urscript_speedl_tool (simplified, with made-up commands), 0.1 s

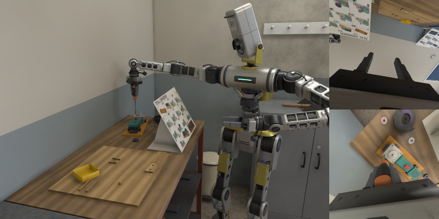R -208 377 1753, 0 100 1, 75 1 -66, 29. L 267 368 1105, -99 0 16, -16 0 -99, 60. Base. Camera 584, 0 27 96, 100 1 0

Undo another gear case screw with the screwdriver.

right: speedl(in_tool([-0.005, -0.007, 0.002, 0.06, 0.00, -2.07]), a=5)
right: rq_move(255)
left: speedl(in_tool([0.000, 0.000, 0.000, 0.00, 0.00, 0.00]), a=5)
left: rq_move(116)
set_base([0.000, 0.000, 0.00])
